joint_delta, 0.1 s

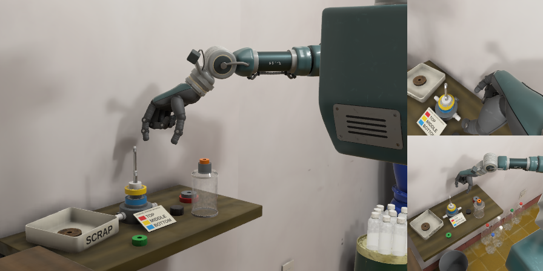R joints 84 39 -87 96 -102 46 -135, 600 12 177, -13 38 -92, 93 37 2, 38, tips 15 10 124, 15 83 125, 6 43 74, -10 41 66, -21 39 59. Torso joints 731. Base. Camera -334 798 412, 70 -69 -19, -70 -71 0

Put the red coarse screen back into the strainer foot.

R485555501497539487434501t500501500i500500500m500500500r500500500l500500500 T502 B500500500
